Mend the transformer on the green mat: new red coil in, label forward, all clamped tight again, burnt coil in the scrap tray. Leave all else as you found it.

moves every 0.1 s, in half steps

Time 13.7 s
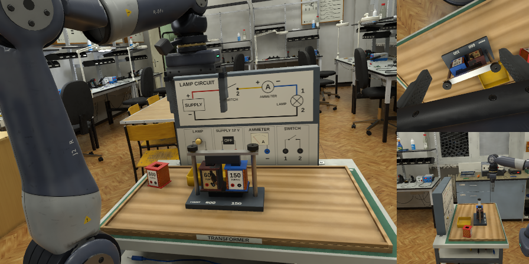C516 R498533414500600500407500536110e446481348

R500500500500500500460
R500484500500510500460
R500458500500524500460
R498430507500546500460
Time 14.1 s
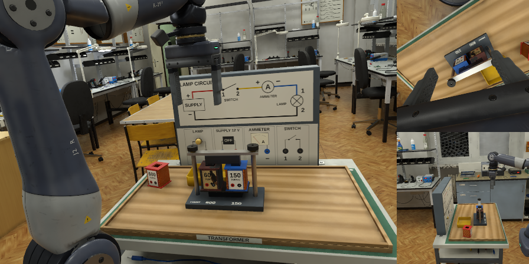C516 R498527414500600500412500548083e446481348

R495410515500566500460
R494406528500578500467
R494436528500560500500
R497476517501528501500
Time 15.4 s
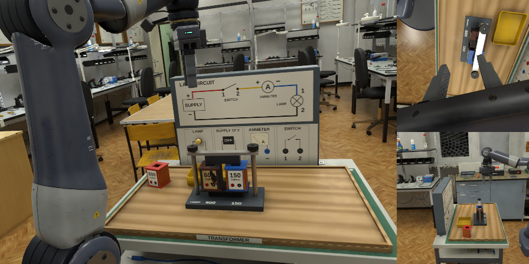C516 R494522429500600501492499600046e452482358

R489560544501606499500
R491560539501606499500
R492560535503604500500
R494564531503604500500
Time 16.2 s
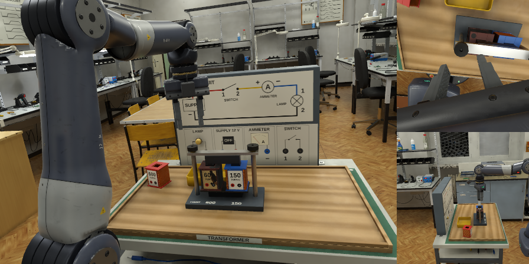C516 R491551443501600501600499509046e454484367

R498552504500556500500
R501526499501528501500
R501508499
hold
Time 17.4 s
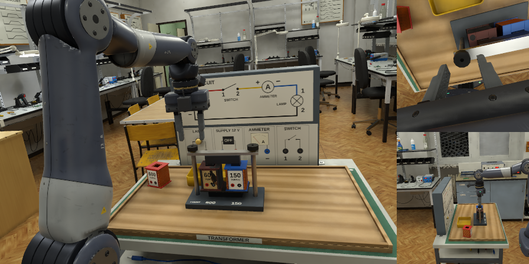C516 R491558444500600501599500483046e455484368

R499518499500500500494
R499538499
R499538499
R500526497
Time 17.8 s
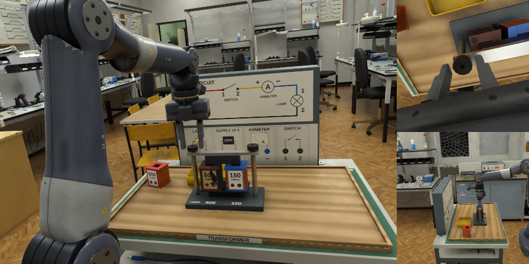C516 R490565444500600501598500483040e455485369

R501514499
hold
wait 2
R499498499500500500460
hold
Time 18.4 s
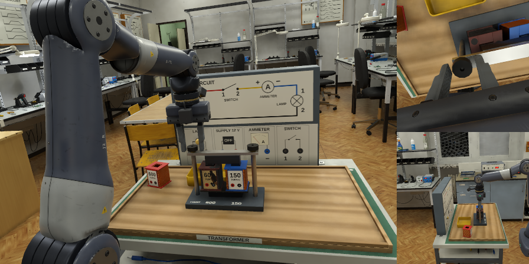C516 R490566444500600501598500483040e456485369

hold
R501500499
hold
hold
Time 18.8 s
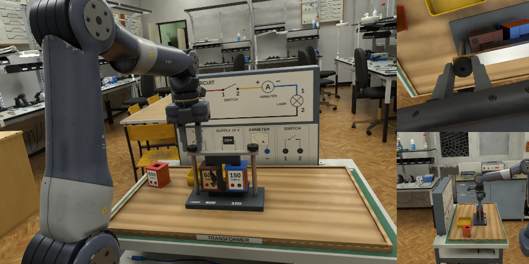C516 R490566444500600501598500483028e456485369

R501500499500476500500
R501500499500432500500
R501500499500400500500
R501500499500390500500
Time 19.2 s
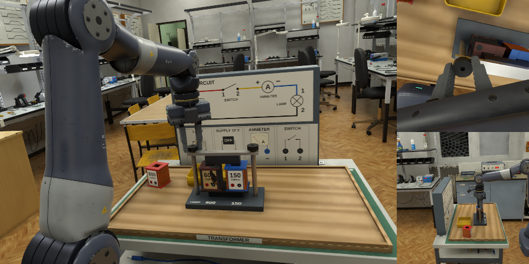C516 R490566444500600501593500536028e456485369

R501500499499388499500
R501500499499390499500
R501500499499390499500
R501500499500390500500
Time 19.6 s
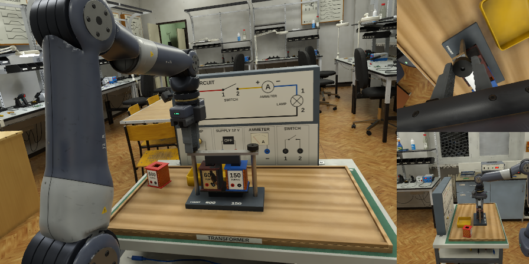C516 R490566444500600501537499593028e456485369

R501500499500390500500
R501500499499388499500
R501500499499388499500
R501500499499390499500
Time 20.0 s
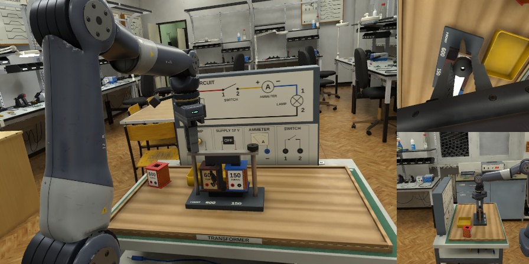C516 R490566444500600501456499590028e456485369

R501500499499392499500
R500500497499390499500
R500500497499390499500
R500498497499390499500
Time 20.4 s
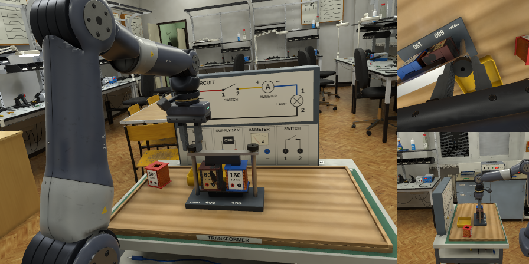C516 R490566444500600501405499530028e456485369

R501498499499388499500
R503498497500388497500
R503498497500390497500
R503498497500390497500
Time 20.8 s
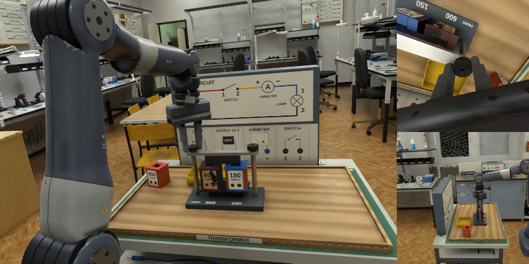C516 R490566444499600501414500449028e456485369

R503498497500390497500
R503498497500390497500
R503498497500388497500
R503498497500388497500
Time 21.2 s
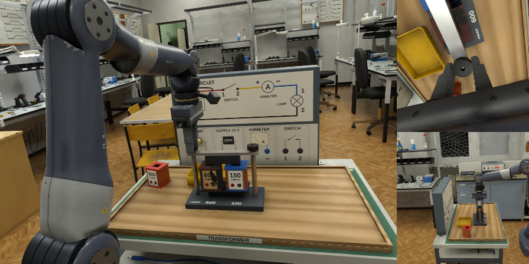C516 R490566444499600500479500402028e456485369

R501498499500390497500
R501498499501390499500
R501498499501390499500
R501498499501390499500
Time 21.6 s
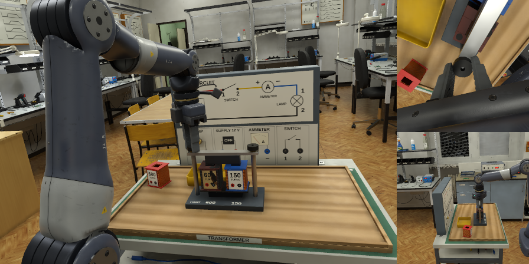C516 R490566444500600500557500418028e456485369

R501498499501414499500
R501498499501456499500
hold
hold
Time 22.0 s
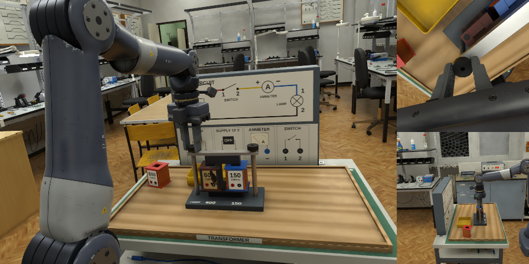C516 R490566444500600501579500438028e456485369

R501498499500506500510
R501498499500520500507
R501500499500556500500
R501500499501592499500
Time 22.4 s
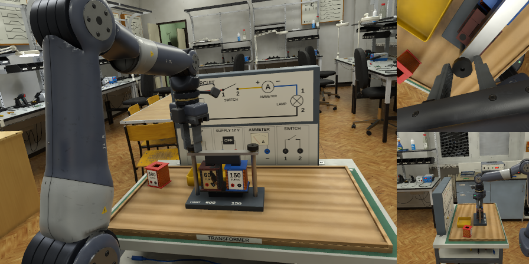C516 R490566444500600501557500418035e456485369

R501500499501608499500
R499498499501610501500
R499500499501612501500
R501500499501614501500
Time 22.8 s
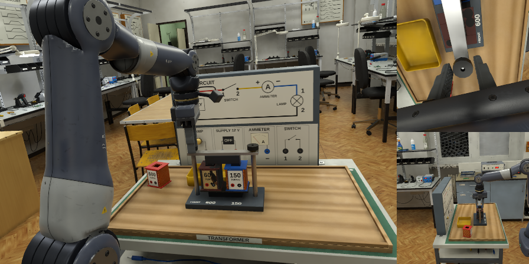C516 R490566444500600501478501402035e456485369

R501500499500614500500
R499498499500612500500
R499498499501612501500
R501498499501612501500
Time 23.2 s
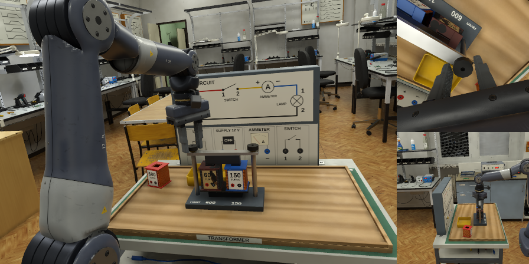C516 R490566444500600501413501451035e456485369

R501500499500614500500
R499500499500612500500
R499500499501612501500
R501498499501612501500
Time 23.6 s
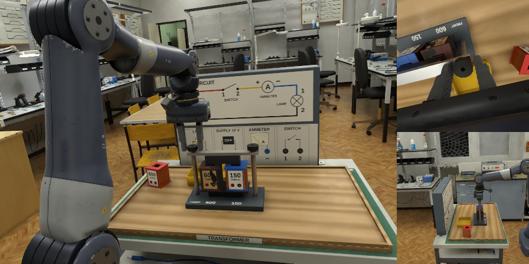C516 R490566444500600501406500533035e456485369

R501498499500612500500
R501500499500612500500
R499500499501612501500
R499500499501614501500
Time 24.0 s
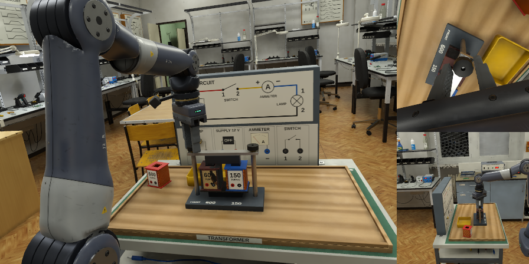C516 R490566444500600501462499592035e456485369

R501498499500614500500
R501500499500610500500
R500500500501612499500
R499498499503614500500
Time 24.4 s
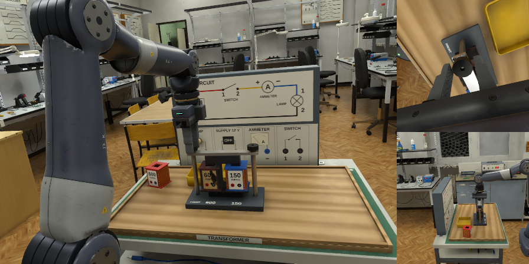C516 R490566444501600501543499590035e456485369

R500498497501612501500
R501500499501604501500
R500500500500564500500
R499498499500524500500
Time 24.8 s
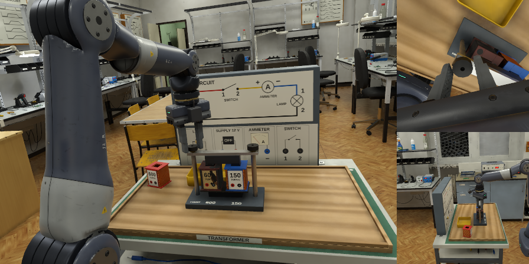C516 R490566444500600501587499549035e456485369

hold
R501500499
R501500499
hold
R500498497500496500489
R501500499500490500500
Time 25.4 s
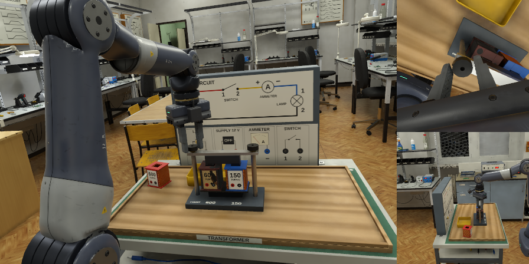C516 R490566444500600501587499550034e456485369

R500500500500466500500
R500500500500426500500
R500500500499396499500
R500500500499388499500
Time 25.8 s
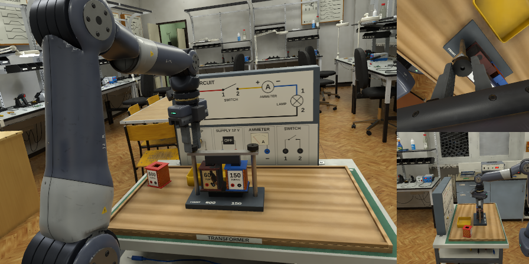C516 R490566444501600501553499585028e456485369

R500500500500388500500
R499500499500388500500
R500500497500388500500
R500500497500388500500
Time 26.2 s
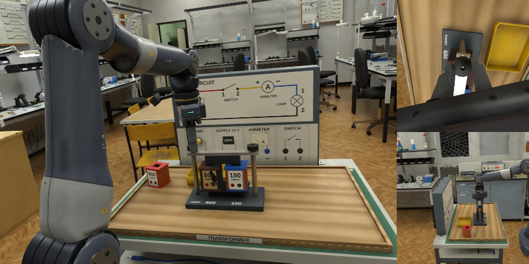C516 R490566444501600501473499596028e455485369

R500500497497386500500
R500500497499386499500
R500500497499388499500
R500500497499388499500
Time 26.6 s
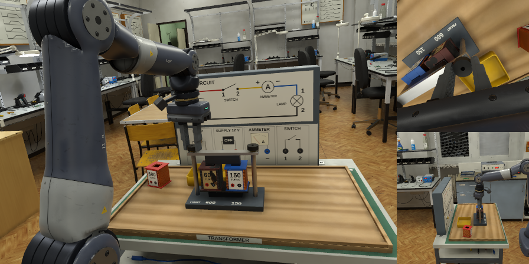C516 R490565444500600501410500543027e455485369

R500500497499388499500
R501500499499388499500
R501500499499388499500
R501500499499388499500
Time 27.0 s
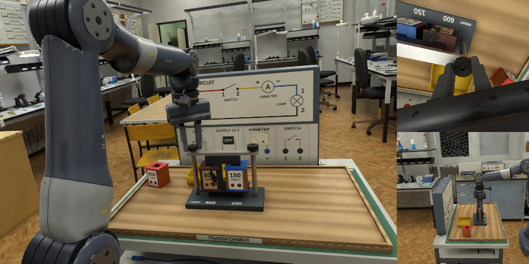C516 R490565444500600501407501462027e456485369

R501500499499388499500
R501502499499388499500
R501502499500386500500
R501502499500388500500
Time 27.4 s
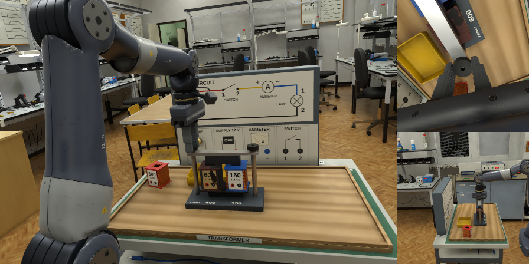C516 R490565444500600501468501405027e456485369

R501502499499390499500
R501502499499386499500
R501502499499386499500
R501502499500386500500
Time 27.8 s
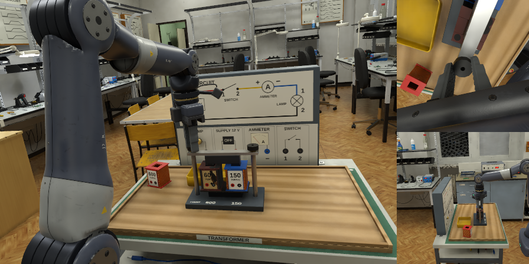C516 R490565444500600501548501412027e456485369

R501502499500412500500
R501502499500460500500
R501502499500490500500
hold
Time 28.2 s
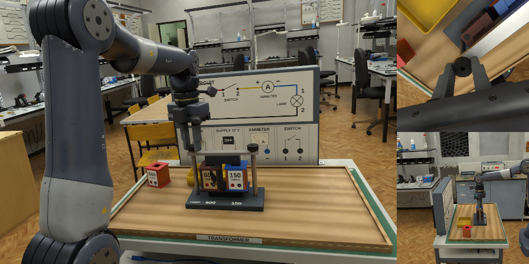C516 R490565444500600501579501438027e456485369

hold
R501500499500500500500
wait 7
R501500499500506500509
R501502499500520500500
R501502499500556500500
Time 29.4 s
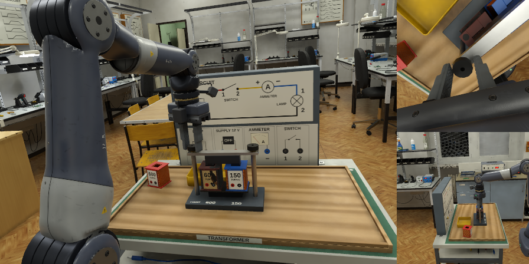C516 R490566444500600501575500433036e456485369

R501500499500590500500
R499498499500606500500
R499498499500612500500
R501498499501612499500
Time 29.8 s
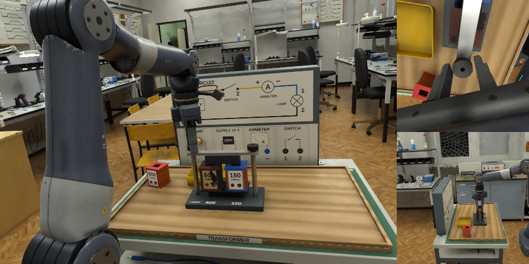C516 R490566444500600500509500400036e456485369

R501500499503612500500
R499500499501612501500
R499498499501612501500
R500498500500612500500
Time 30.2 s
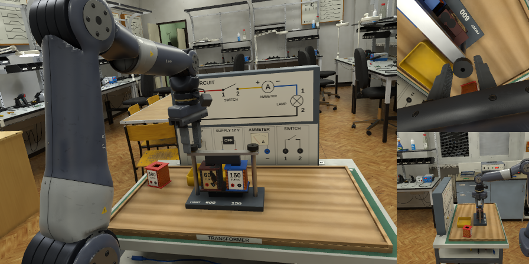C516 R490566444500600501432501427036e456485369

R501500499500610500500
R501500499501610501500
R500500497501612501500
R500500497500612500500
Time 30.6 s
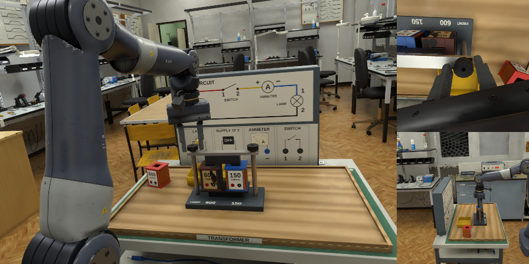C516 R490566444500600501400500501036e456485369

R500500500500610500500
R500498500501610501500
R501498499501612501500
R500498497501612501500
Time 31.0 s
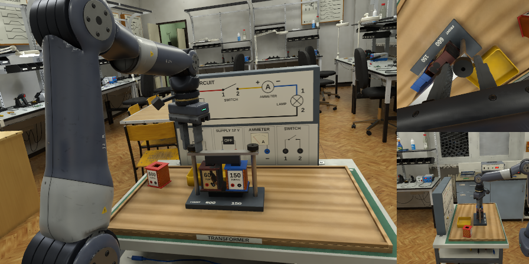C516 R490566444500600501434500575036e456485369

R499500499500612500500
R500500500500610500500
R501500499500612500500
R501498499503612500500
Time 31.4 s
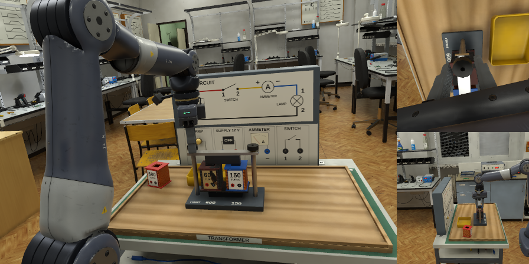C516 R490566444500600500511500599036e456485369

R500498497503612500500
R500500497501612501500
R500500500500612500500
R500500500500612500500
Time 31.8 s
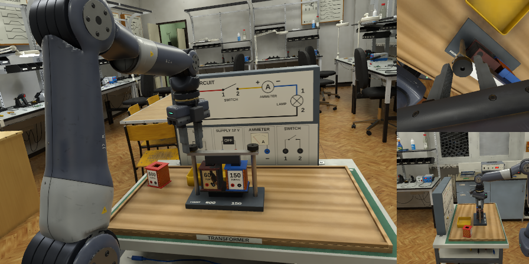C516 R490566444500600501582499557036e456485369

R500498500501602501500
R501498499501564501500
R500500497500524500500
hold
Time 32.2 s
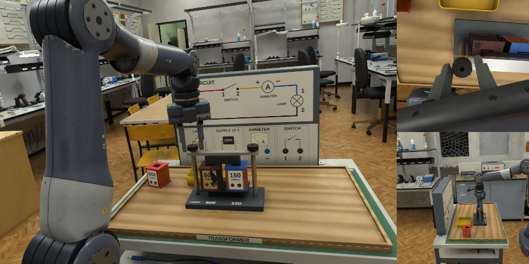C516 R490566444500600501599500511036e456485369

hold
R500498500500494500489
R500498500500482500500
R501500499500444500500
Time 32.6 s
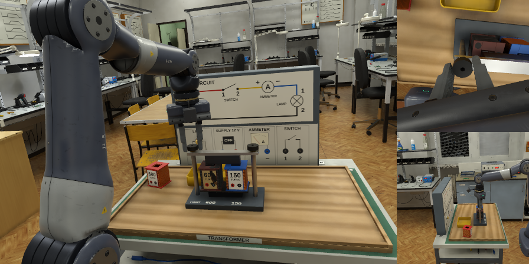C516 R490566444500600501598500518028e456485369

R501500499500408500500
R501500499499392499500
R501500499499390499500
R501500499500390500500
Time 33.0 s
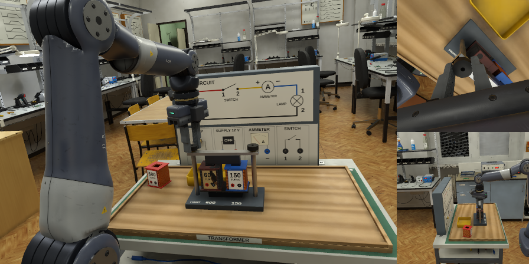C516 R490566444501600501560499580028e456485369

R501500499500388500500
R501500499500388500500
R501500499500388500500
R501500499499388499500
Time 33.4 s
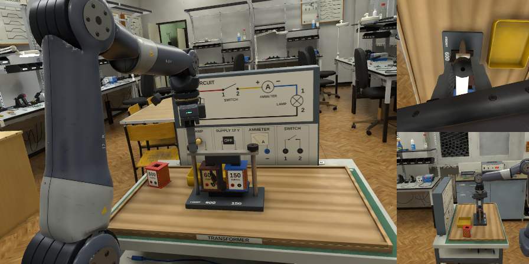C516 R490566444500600501481499598028e456485369

R501500499499388499500
R501498499499388499500
R501498499500388500500
R501498499500388500500
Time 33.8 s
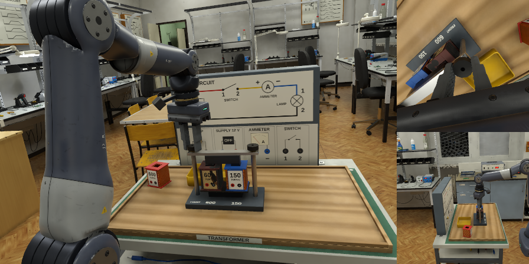C516 R490566444500600501414500551027e456485369

R501498499499390499500
R501498499499390499500
R501498499499388499500
R501498499500388500500
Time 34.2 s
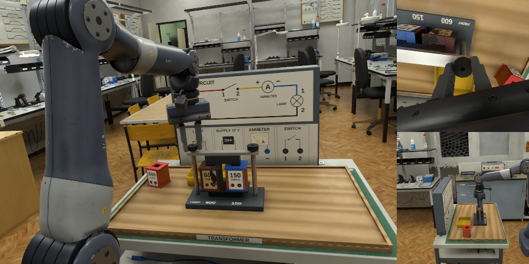C516 R490565444500600501404501471027e456485369

R501498499500386500500
R501498499500388500500
R501498499499390499500
R501498499500388497500
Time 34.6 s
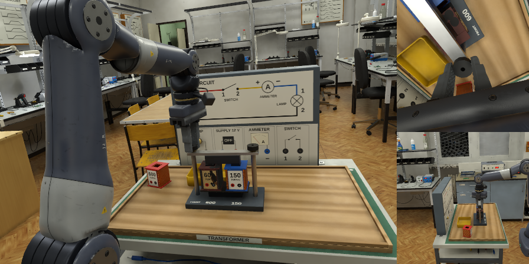C516 R490565444500600501457501410027e456485369

R501498499501386499500
R501498499500388500500
R501498499499388499500
R501498499499388499500
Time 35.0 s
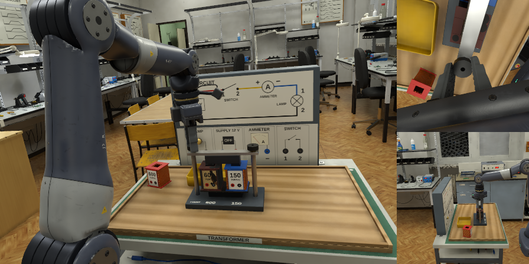C516 R490565444500600501539501408027e456485369

R501498499500394500500
R501498499500436500500
R501498499500476500500
hold
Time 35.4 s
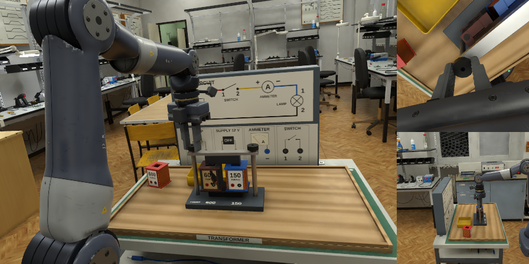C516 R490565444500600501579500438027e456485369

hold
R501498499500506500509
R501498499500520500500
R500500497500556500500
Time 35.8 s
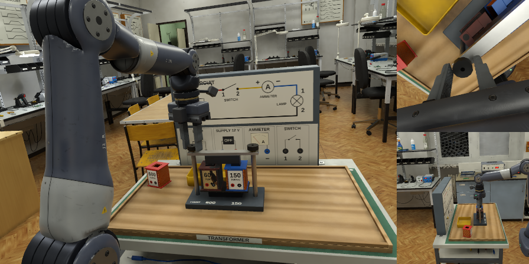C516 R490565444500600501575500433036e456485369

R500500497500592500500
R499500499500610500500
R500500500501612499500
R501500499501614499500
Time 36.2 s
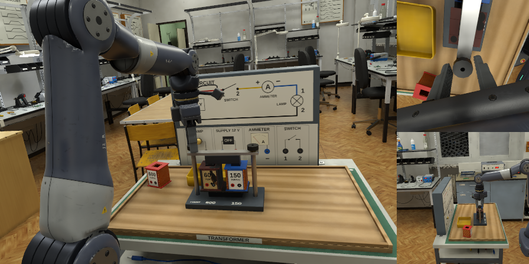C516 R490565444501600501508501400036e456485369

R500498497501612501500
R500498497501612501500
R501500499501612501500
R500500500500614500500
